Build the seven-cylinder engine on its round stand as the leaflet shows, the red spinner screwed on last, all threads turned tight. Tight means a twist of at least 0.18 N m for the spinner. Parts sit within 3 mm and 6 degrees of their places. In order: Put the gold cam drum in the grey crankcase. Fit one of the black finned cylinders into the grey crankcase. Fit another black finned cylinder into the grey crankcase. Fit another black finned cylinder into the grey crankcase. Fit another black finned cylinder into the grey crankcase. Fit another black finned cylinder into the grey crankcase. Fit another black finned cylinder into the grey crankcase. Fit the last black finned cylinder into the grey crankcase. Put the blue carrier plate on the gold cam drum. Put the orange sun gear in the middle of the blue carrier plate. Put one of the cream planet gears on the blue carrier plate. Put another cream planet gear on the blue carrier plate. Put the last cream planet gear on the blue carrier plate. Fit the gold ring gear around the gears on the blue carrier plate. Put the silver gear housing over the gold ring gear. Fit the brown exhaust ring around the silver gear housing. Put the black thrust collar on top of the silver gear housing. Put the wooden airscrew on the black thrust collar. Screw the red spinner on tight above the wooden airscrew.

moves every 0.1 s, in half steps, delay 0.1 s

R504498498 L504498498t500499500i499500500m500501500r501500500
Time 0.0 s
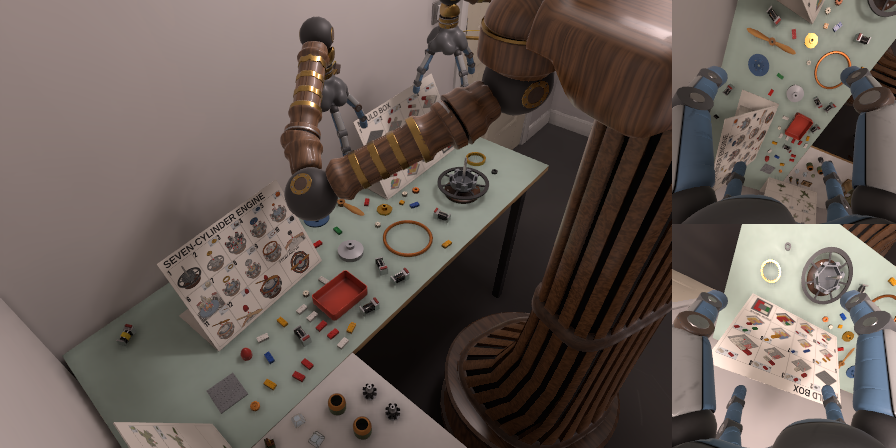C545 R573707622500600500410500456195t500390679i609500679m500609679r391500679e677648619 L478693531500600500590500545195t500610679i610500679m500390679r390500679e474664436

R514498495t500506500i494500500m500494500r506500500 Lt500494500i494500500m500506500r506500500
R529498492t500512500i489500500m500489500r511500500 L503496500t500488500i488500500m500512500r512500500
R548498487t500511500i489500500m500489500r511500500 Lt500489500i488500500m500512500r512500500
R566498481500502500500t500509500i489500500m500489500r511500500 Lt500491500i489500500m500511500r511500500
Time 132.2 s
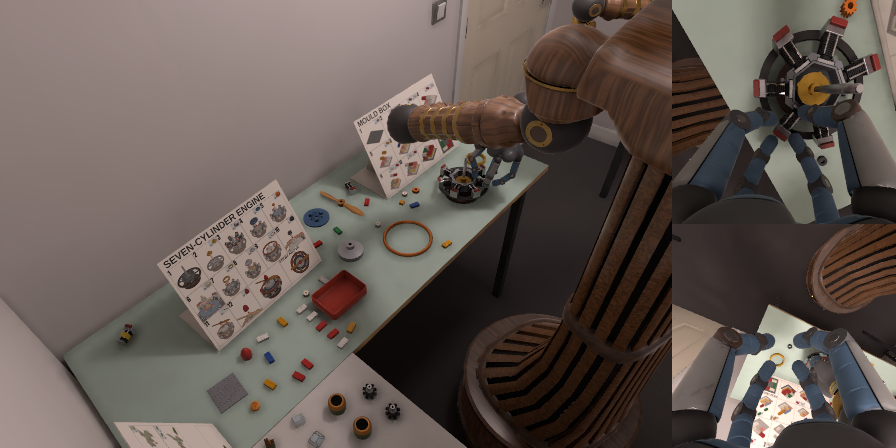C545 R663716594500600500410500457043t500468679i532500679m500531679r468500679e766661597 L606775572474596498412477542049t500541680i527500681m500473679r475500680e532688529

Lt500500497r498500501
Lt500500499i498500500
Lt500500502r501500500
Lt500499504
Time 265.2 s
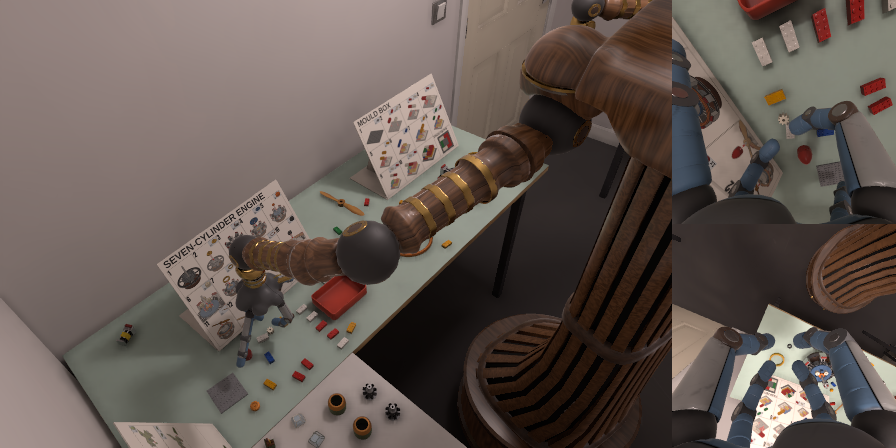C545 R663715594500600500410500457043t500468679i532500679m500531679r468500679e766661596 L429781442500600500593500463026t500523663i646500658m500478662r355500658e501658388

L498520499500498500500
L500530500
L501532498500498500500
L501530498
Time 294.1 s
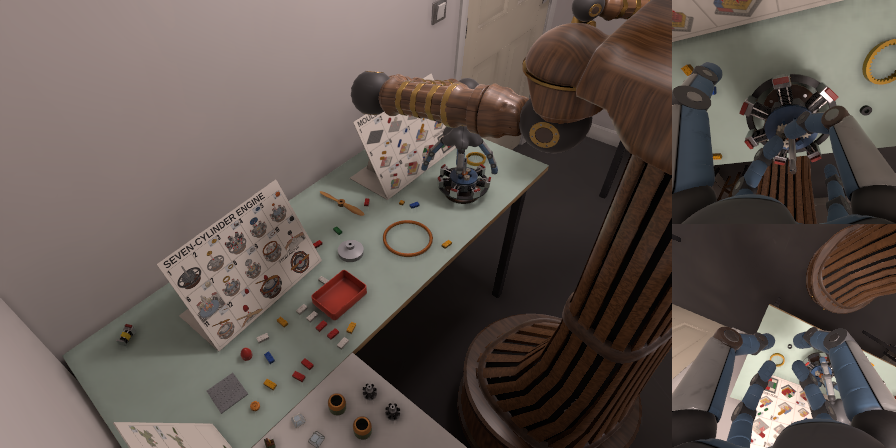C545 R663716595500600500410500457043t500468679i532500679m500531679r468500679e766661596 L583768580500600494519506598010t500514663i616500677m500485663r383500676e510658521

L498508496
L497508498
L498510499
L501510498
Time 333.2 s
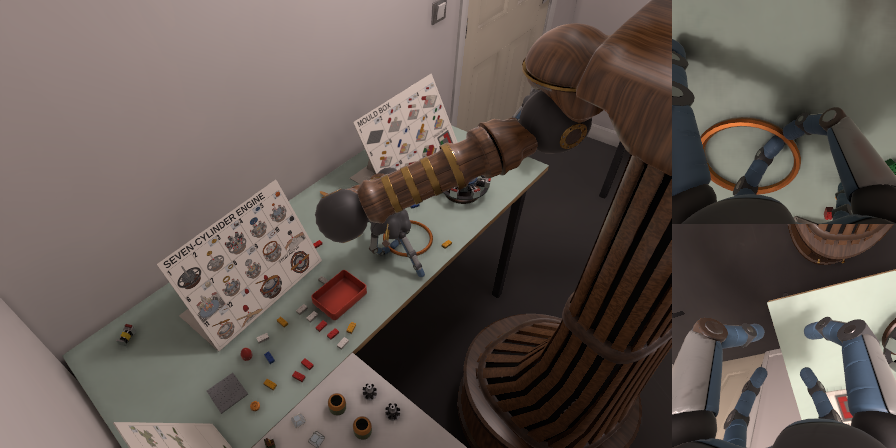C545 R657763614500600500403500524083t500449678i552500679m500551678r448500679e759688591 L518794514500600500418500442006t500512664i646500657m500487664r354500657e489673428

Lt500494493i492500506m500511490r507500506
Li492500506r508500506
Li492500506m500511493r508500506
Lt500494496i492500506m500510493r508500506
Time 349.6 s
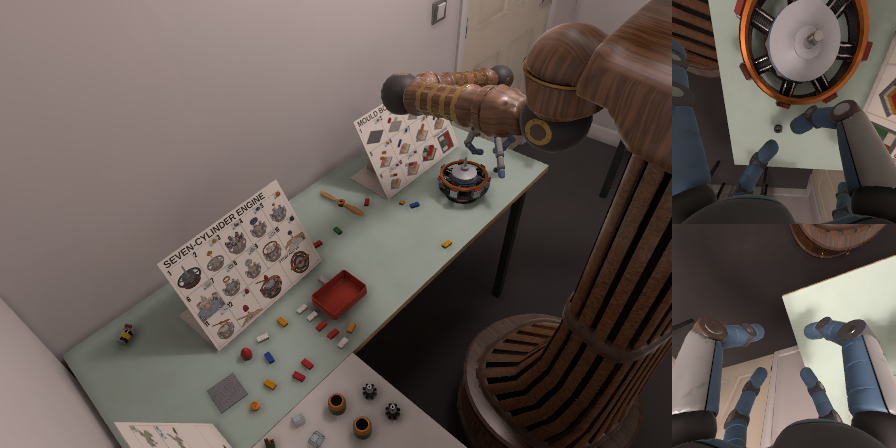C545 R664763622500600500406500533083t500449678i552500679m500551678r448500679e762686589 L612768596500600499400500493031t500525663i645500658m500475663r354500657e531669537

L534548524e549530518
L523544516503498500500e537528511
L512536507e525524504
L504524501e513516500
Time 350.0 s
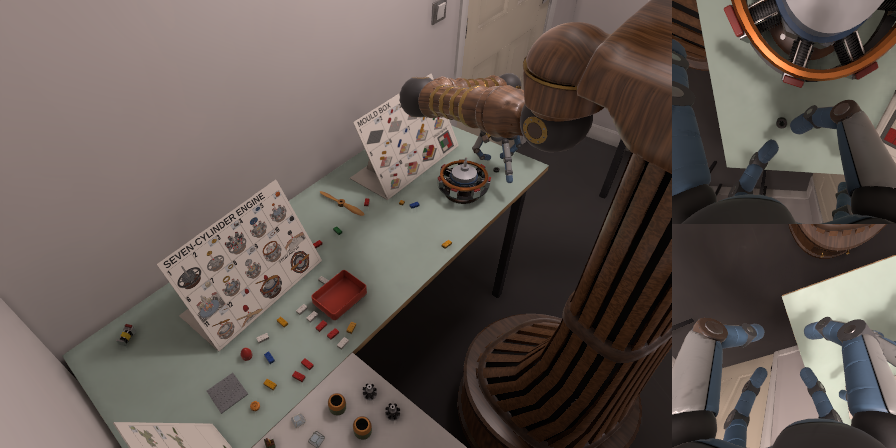C545 R664763622500600500406500533083t500449678i552500679m500551678r448500679e762686589 L620779602500600499400499492031t500525663i645500658m500475663r354500657e543676541

L501514498
L500506497
L500502497
hold
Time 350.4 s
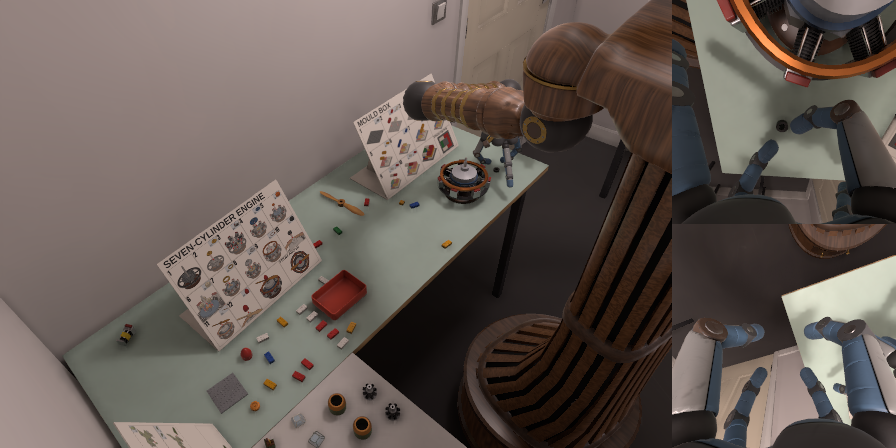C545 R664763622500600500406500533083t500449678i552500679m500551678r448500679e762686589 L621783603500600500400500491031t500525663i645500658m500475663r354500657e544678541

hold
L506504502500494500500
L511510506500488500500
L512516507501482498500
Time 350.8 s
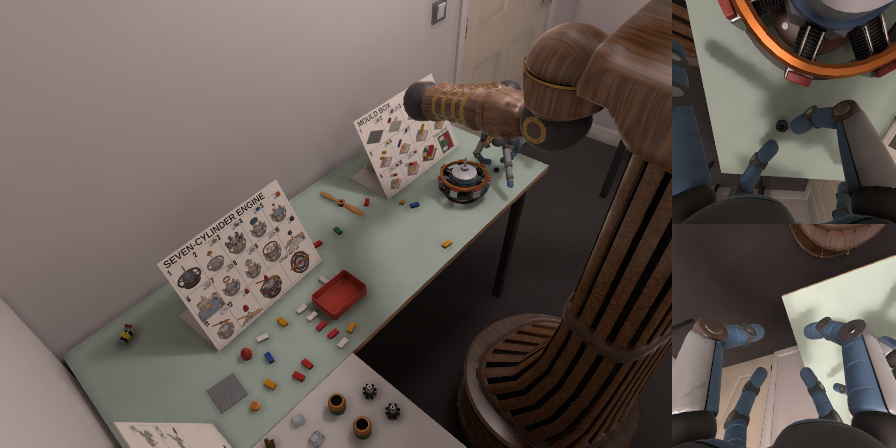C545 R664763622500600500406500533083t500449678i552500679m500551678r448500679e762686589 L622784603500600500401500489031t500525663i645500658m500475663r354500657e545679541

L509522507501478498500
L506526502500484500500
L503524500500492500500
L501522496501496498500
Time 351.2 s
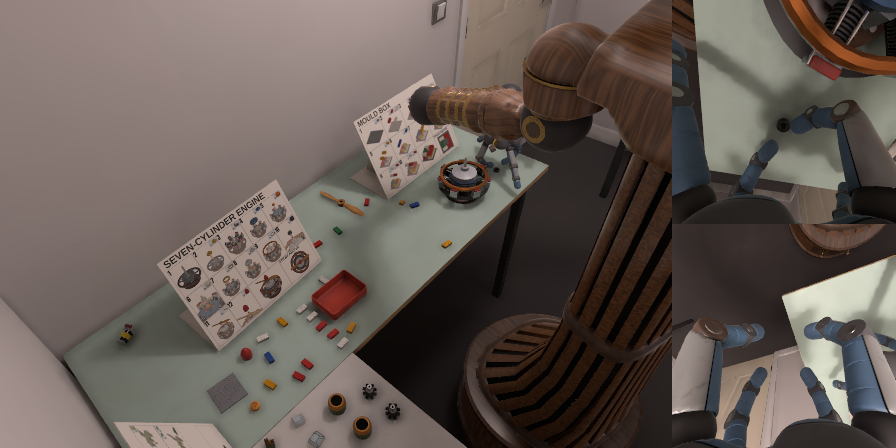C545 R664763622500600500406500533083t500449678i552500679m500551678r448500679e762686589 L624789605500600499403500476031t500525663i645500658m500475663r354500657e549683541

L500520497e509508502
L498516499
L498508499
L500504497
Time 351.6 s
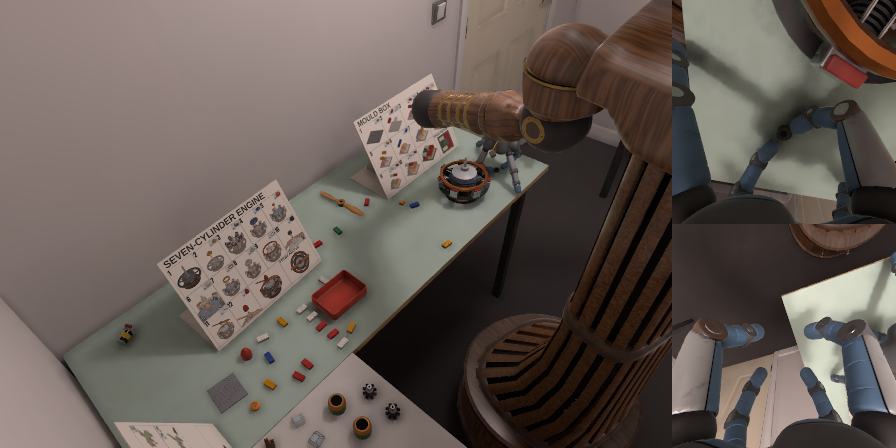C545 R664763622500600500406500533083t500449678i552500679m500551678r448500679e762686589 L624794605501600500403501474031t500525663i645500658m500475663r354500657e550685541

hold
hold
Lt500497500m500503500
Lt500495500m500505500
Lm500505500
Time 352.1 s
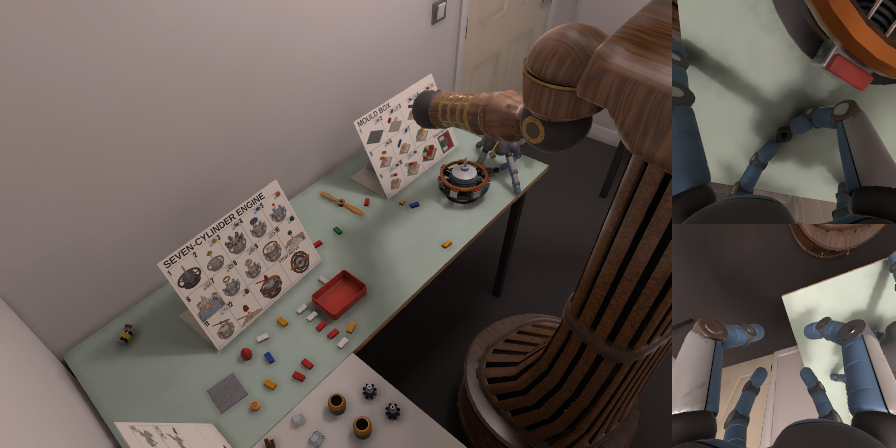C545 R664763622500600500406500533083t500449678i552500679m500551678r448500679e762686589 L624794605501600500403501474030t500525663i645500658m500475663r354500657e550685541

Lt500495500m500505500
Lt500495500m500505500
Lt500495500m500505500
Lt500500499m500502498r501500501
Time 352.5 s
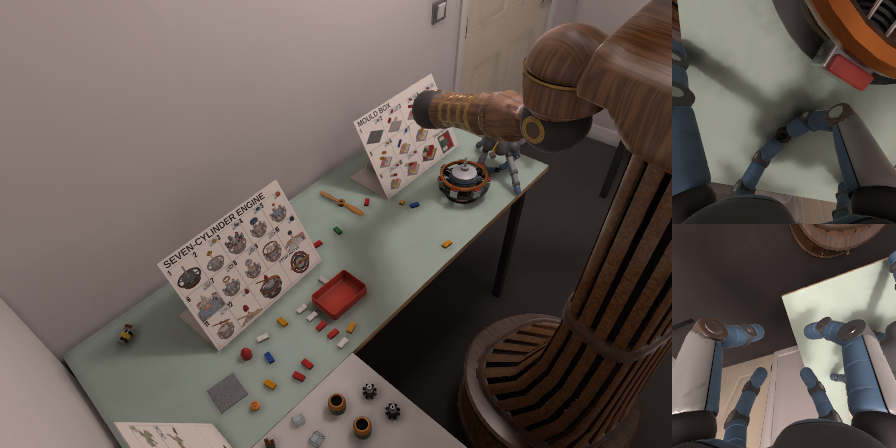C545 R664763622500600500406500533083t500449678i552500679m500551678r448500679e762686589 L624794605501600500403501474018t500519663i645500658m500481663r354500657e550685541

Lt500498497i497500503m500505496r504500504
Lt500496496i492500506m500508494r507500506
Lr508500506
Li492500506r508500506
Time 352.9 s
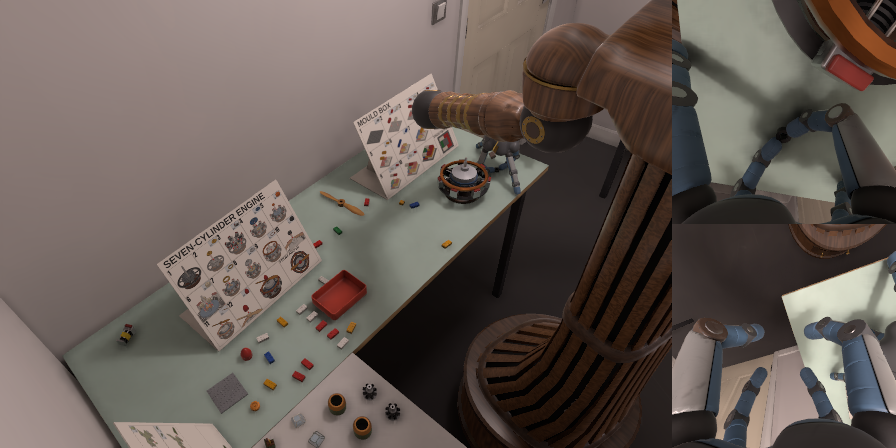C545 R664763622500600500406500533083t500449678i552500679m500551678r448500679e762686589 L624794605501600500403501474017t500518662i643500660m500482662r357500660e550685541

Lt500495497i492500506r508500506
Li492500505r508500506
Li492500505r508500506
Li492500505r508500505
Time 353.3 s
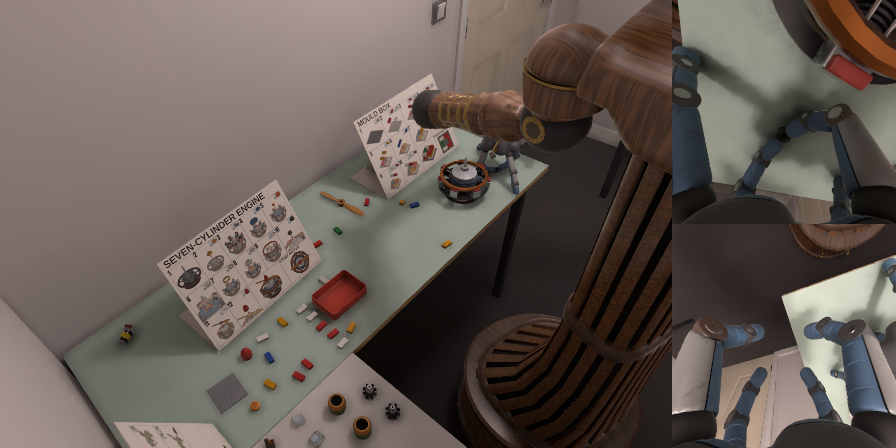C545 R664763622500600500406500533083t500449678i552500679m500551678r448500679e762686589 L624794605501600500403501474016t500518662i636500666m500482662r363500665e550685541

Li492500505r508500505
L498496496
L498488496i492500505r508500505
L500482497i492500505r508500505
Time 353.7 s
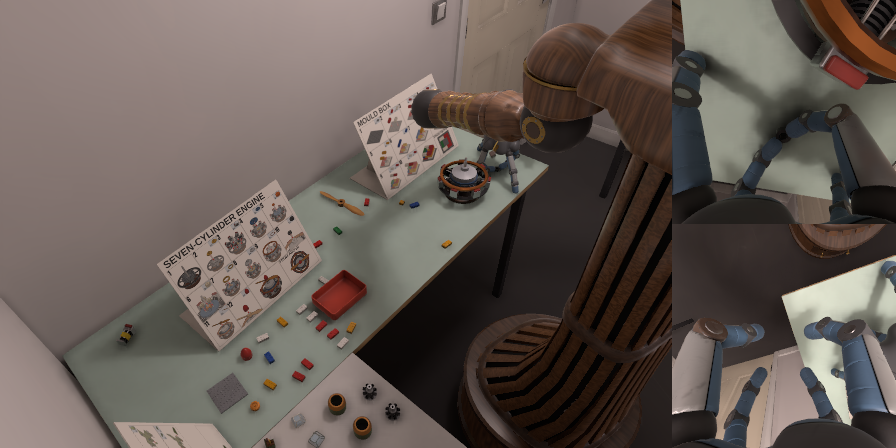C545 R664763622500600500406500533083t500449678i552500679m500551678r448500679e762686589 L624793605501600500403501474016t500518662i630500669m500482662r368500668e550685541

L500476497i492500504r508500505
L498460496i492500504r509500505
L495444496i493500504r508500504
L490426490e476460504
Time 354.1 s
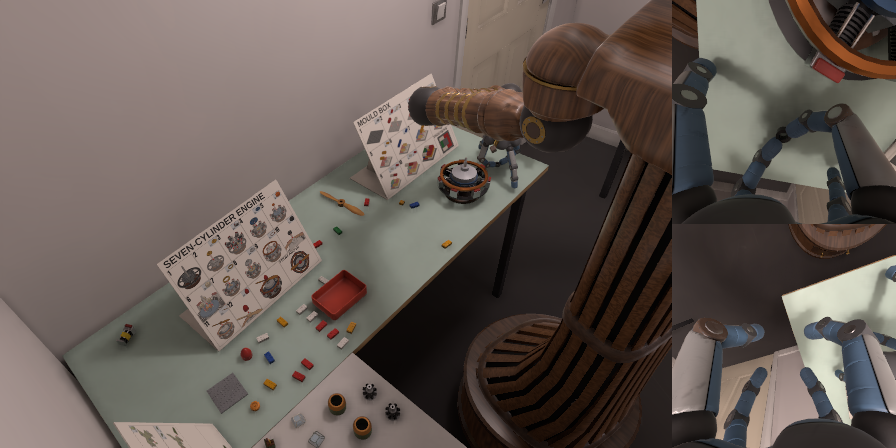C545 R664763622500600500406500533083t500449678i552500679m500551678r448500679e762686589 L624786605501600500403501474016t500518662i621500674m500482662r378500674e548683541

L479412481i496500502r505500502e463448502
L461406469
L443406456
L428414446
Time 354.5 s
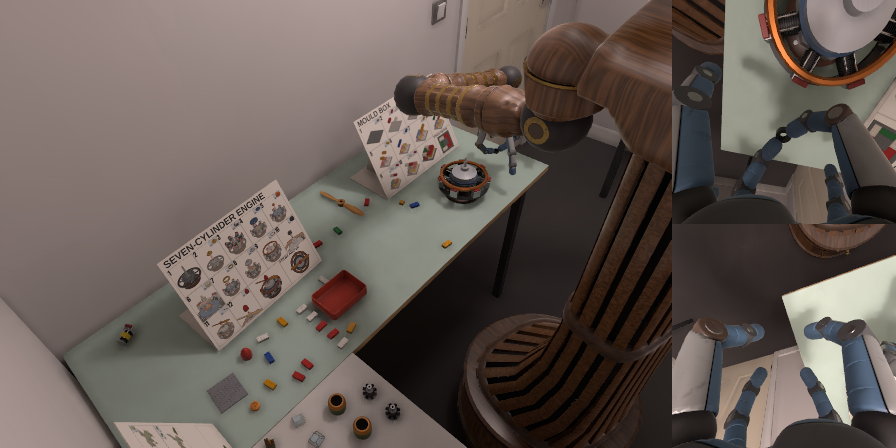C545 R664763622500600500406500533083t500449678i552500679m500551678r448500679e762686589 L617767600501600501403501474016t500518662i616500677m500482662r384500677e538673540

L419428439e417458450
L417444437e421460445
L420454440e431466446
L429466444
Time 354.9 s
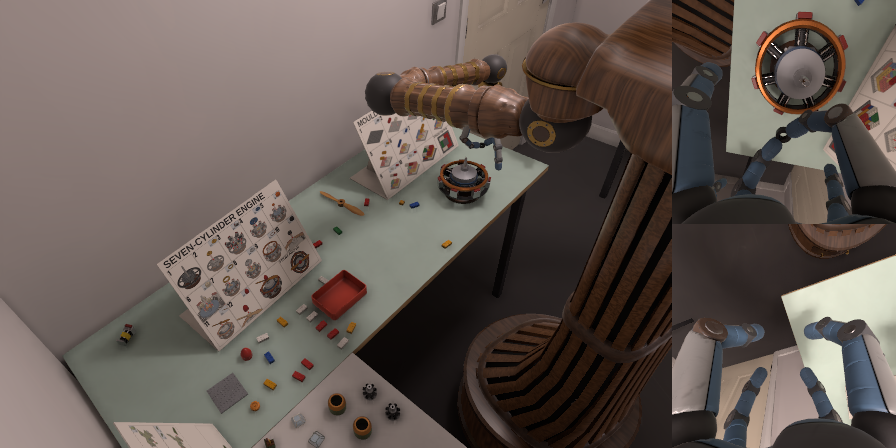C545 R663763622500600500406500533083t500449678i552500679m500551678r448500679e762686589 L600753588501600501403501474016t500518662i616500677m500482662r384500677e519663528

L439480452
L454502464
L470520477
L484524488
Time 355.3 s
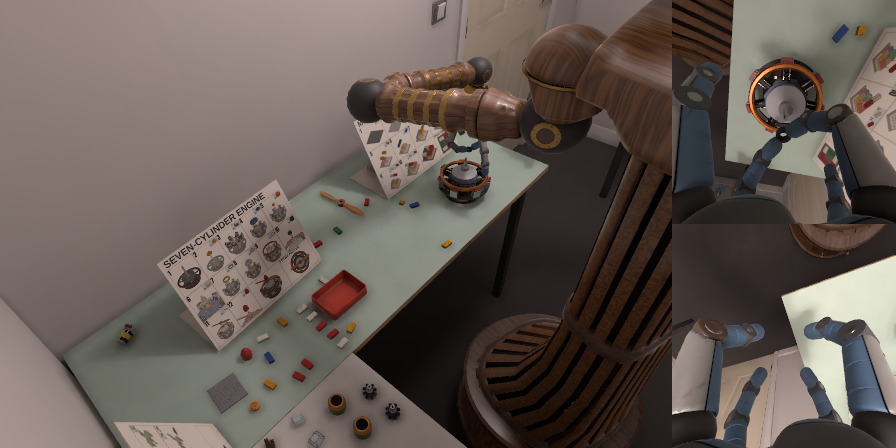C545 R664762622500600500406500533083t500449678i552500679m500551678r448500679e762686589 L588751579501600501403501475016t500518662i616500677m500482662r384500677e507660517

L494518495499500502500
L500510497
L501504496
hold
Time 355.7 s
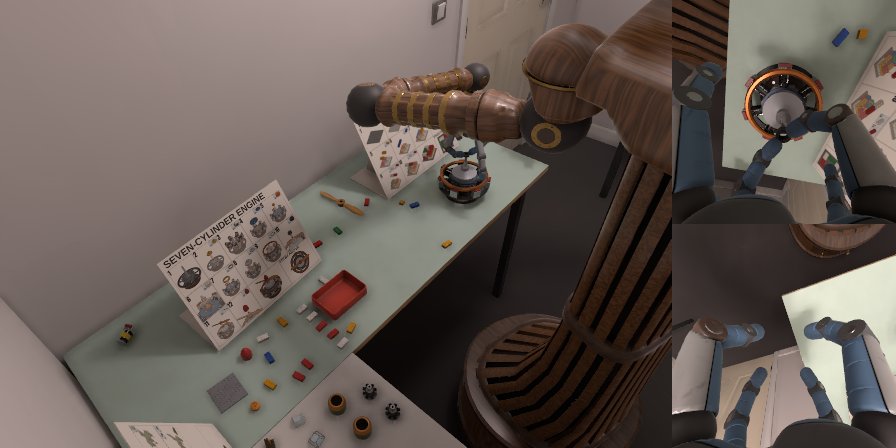C545 R664763622500600500406500533083t500449678i552500679m500551678r448500679e762686589 L587754578500600500403500475016t500518662i616500677m500482662r384500677e507663515

L500500497
hold
hold
L500502497
L500504497499500502500
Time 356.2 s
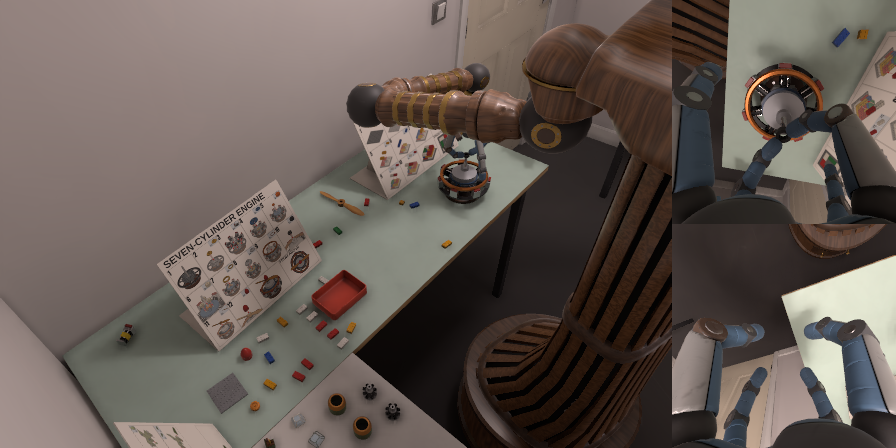C545 R664763622500600500406500533083t500449678i552500679m500551678r448500679e762686589 L587755578500600500403500475016t500518662i616500677m500482662r384500677e507663515

L500506497
L500506497
L500508497
L500510497
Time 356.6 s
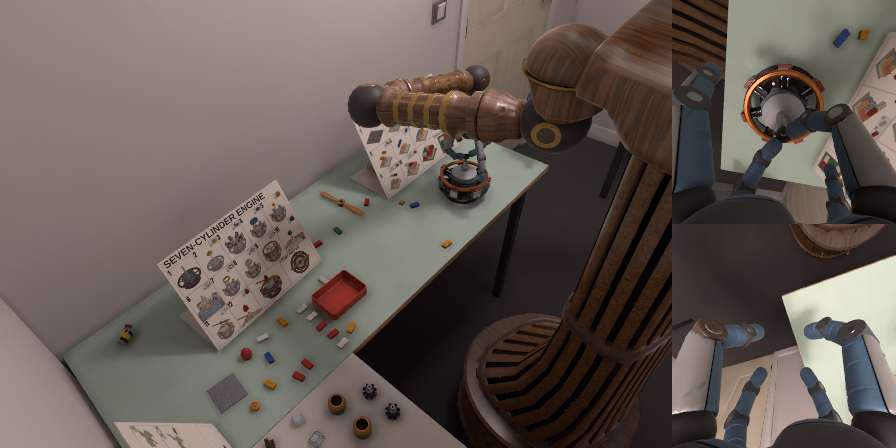C545 R664763622500600500406500533083t500449678i552500679m500551678r448500679e762686589 L587756578500600499403499474016t500518662i616500677m500482662r384500677e507664516

L500514497e505504504
L500518497500500500500e505504504
L498518499
L498518499
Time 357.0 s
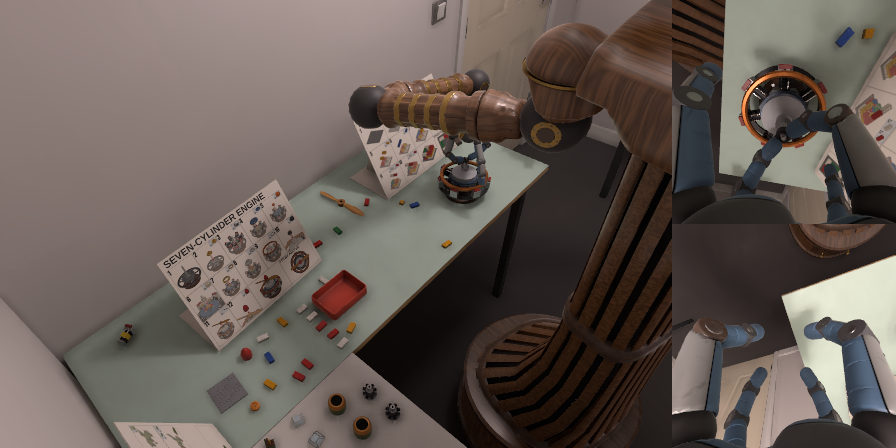C545 R664763622500600500406500533083t500449678i552500679m500551678r448500679e762686589 L587760578500600499403499475016t500518662i616500677m500482662r384500677e508665516

L500518497
L501518496
L500514497
L498508499
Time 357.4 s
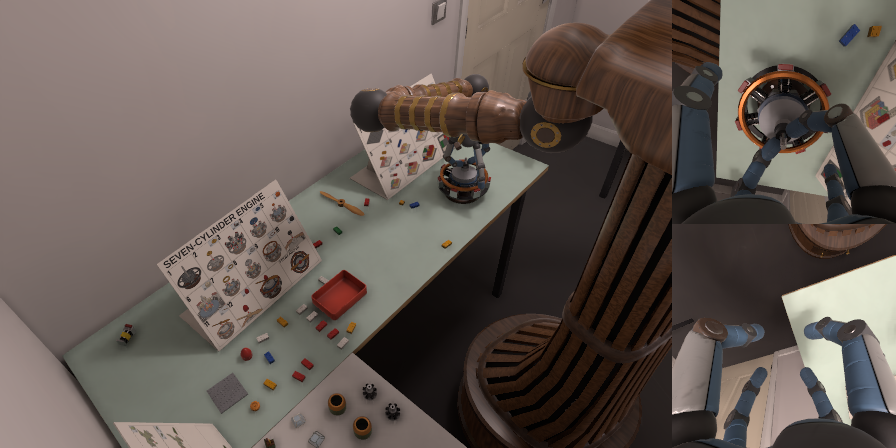C545 R664763622500600500406500533083t500449678i552500679m500551678r448500679e762686589 L587764578500600499403499474016t500518662i616500677m500482662r384500677e509667516

L498504499
hold
hold
hold
